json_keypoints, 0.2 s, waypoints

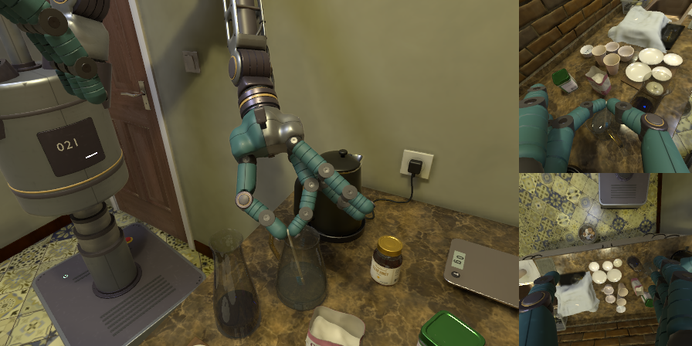R 685 -195 492, 0 0 -100, 0 100 0, 202, tips 0 -119 232, 37 116 235, 0 116 235, -37 116 235. L 864 126 203, 62 -43 -66, -67 -72 -17, 0, tips 0 17 231, 37 -137 227, 0 -10 234, -37 -137 227. Camera 1155 -222 581, -61 61 -50, 73 68 -7
{"right": {"points": [685.4, -195.1, 612.3, 685.1, -306.1, 492.4, 685.1, -84.4, 492.2], "thumb": [0.0, -119.0, 232.1], "index": [36.8, 116.3, 234.7], "middle": [0.0, 116.3, 234.7], "ring": [-36.8, 116.3, 234.7]}, "left": {"points": [790.0, 177.1, 281.5, 857.7, 118.5, 201.0, 871.2, 132.9, 204.3], "thumb": [0.0, 16.8, 230.9], "index": [36.8, -137.1, 227.4], "middle": [0.0, -10.0, 233.7], "ring": [-36.8, -137.0, 227.4]}}

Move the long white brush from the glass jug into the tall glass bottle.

{"right": {"points": [685.1, -195.1, 612.4, 685.0, -306.0, 492.5, 685.0, -84.3, 492.3]}, "left": {"points": [790.0, 178.8, 295.1, 857.8, 119.6, 215.1, 871.3, 134.0, 218.4], "thumb": [0.0, 8.8, 228.0], "index": [36.9, -143.0, 222.9], "middle": [0.0, 4.0, 227.7], "ring": [-36.9, -142.9, 222.9]}}
